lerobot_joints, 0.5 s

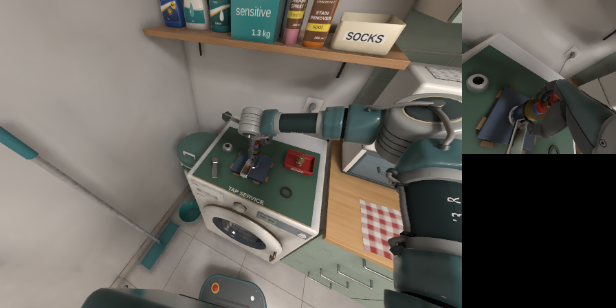R joints 100 18 -112 94 -118 77 -75, 599 4 135, -1 0 -100, 93 -38 -1, 57, tips 15 10 124, 24 82 125, 6 82 125, -10 40 62, -21 40 55. Torso joints 744. Base. Head 12 48. Camera 132 14 604, 65 13 -75, 20 -98 0
{"j1.pos": 100.5, "j2.pos": 17.9, "j3.pos": -112.4, "j4.pos": 94.0, "j5.pos": -118.4, "j6.pos": 77.4, "j7.pos": -74.6, "grip.pos": 60, "thumb_x.pos": 14.7, "thumb_y.pos": 10.1, "thumb_z.pos": 124.1, "index_x.pos": 24.2, "index_y.pos": 82.2, "index_z.pos": 125.5, "middle_x.pos": 6.0, "middle_y.pos": 82.4, "middle_z.pos": 125.4, "ring_x.pos": -9.9, "ring_y.pos": 40.2, "ring_z.pos": 62.5, "little_x.pos": -21.4, "little_y.pos": 40.0, "little_z.pos": 54.8, "t1.pos": 744.3, "forward.pos": 0.0, "left.pos": 0.0, "turn_left.pos": 0.0, "pan.pos": 11.6, "tilt.pos": 48.2}

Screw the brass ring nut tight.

{"j1.pos": 102.4, "j2.pos": 30.2, "j3.pos": -115.3, "j4.pos": 96.6, "j5.pos": -108.4, "j6.pos": 41.0, "j7.pos": -133.3, "grip.pos": 27, "thumb_x.pos": 16.4, "thumb_y.pos": 36.4, "thumb_z.pos": 120.6, "index_x.pos": 22.6, "index_y.pos": 67.8, "index_z.pos": 124.0, "middle_x.pos": 6.0, "middle_y.pos": 68.6, "middle_z.pos": 122.8, "ring_x.pos": -9.8, "ring_y.pos": 40.3, "ring_z.pos": 62.7, "little_x.pos": -20.9, "little_y.pos": 39.1, "little_z.pos": 56.5, "t1.pos": 741.9, "forward.pos": -0.1, "left.pos": 0.0, "turn_left.pos": 0.0, "pan.pos": 11.6, "tilt.pos": 48.2}
